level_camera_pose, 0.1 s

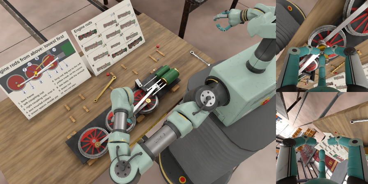R 456 859 1047, -69 57 44, -44 16 -88, 34, tips 0 -25 133, 22 13 133, -21 12 133. L -73 969 466, -3 100 9, -88 2 -47, 13, tips 0 15 133, 13 -8 133, -13 -7 132. Base. Camera 1071, 0 84 54, 100 0 0
R614715512431557544456516412034t500500500i500500500m500500500 L482742367497600509412502453013t500500500i500500500m500500500 B500500500

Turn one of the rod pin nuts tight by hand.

R614715512431558544456516412034t500501500 L482742367496599509462507408014
